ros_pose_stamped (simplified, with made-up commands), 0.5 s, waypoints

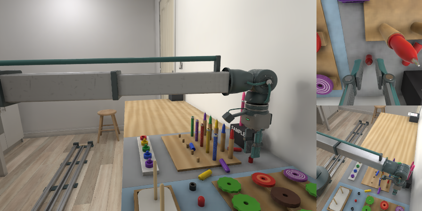R 1080 -119 862, 0 0 -100, -2 100 0, 22. Base. Camera 701 -599 1141, 15 96 -22, 99 -15 -2
pose: {position: {x: 1.0800, y: -0.1193, z: 0.8618}, orientation: {x: 0.011, y: -1.000, z: 0.001, w: 0.001}}
gripper: {position: 0.0216}
base: {forward: 0.0000, left: 0.0000, turn_left: 0.000}

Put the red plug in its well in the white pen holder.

pose: {position: {x: 1.0801, y: -0.1193, z: 0.8520}, orientation: {x: 0.011, y: -1.000, z: 0.001, w: 0.000}}
gripper: {position: 0.0000}
